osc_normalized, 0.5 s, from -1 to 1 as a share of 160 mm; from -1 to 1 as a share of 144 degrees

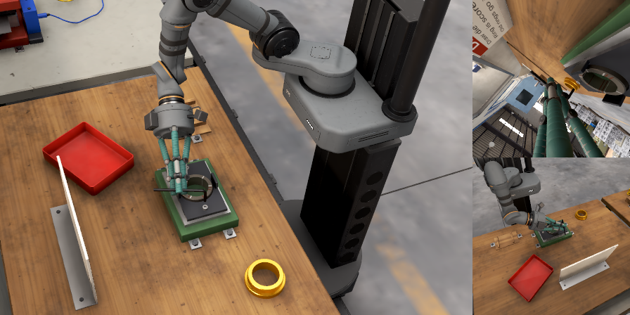R 538 175 121, 21 86 -47, -14 -45 -88, 12. Base. Camera 820 1041 1209, -30 -61 -73, -92 38 6

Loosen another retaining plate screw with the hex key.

[0.006, 0.005, -0.079, 0.000, 0.005, 0.007, 1.00, 0.000, 0.000, 0.000]
